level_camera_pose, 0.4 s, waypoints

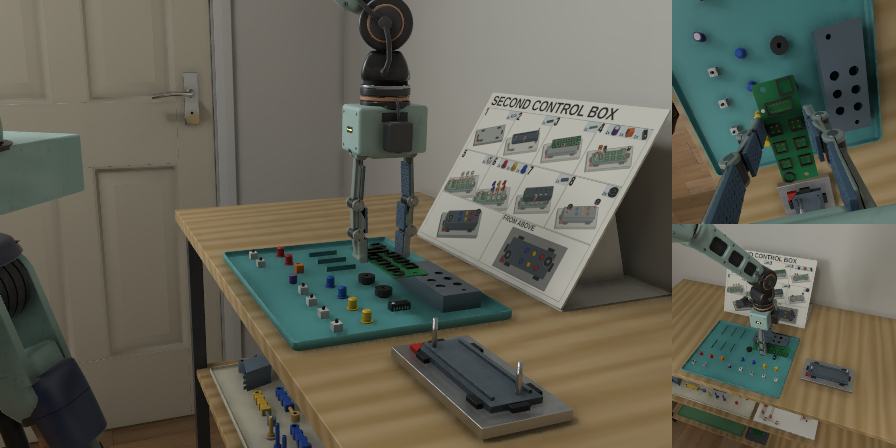R 62 247 898, 0 100 0, 94 0 35, 48. Base. Camera 338, 0 24 97, 100 0 0
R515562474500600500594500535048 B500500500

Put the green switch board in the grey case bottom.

R528560439500600500594500535038
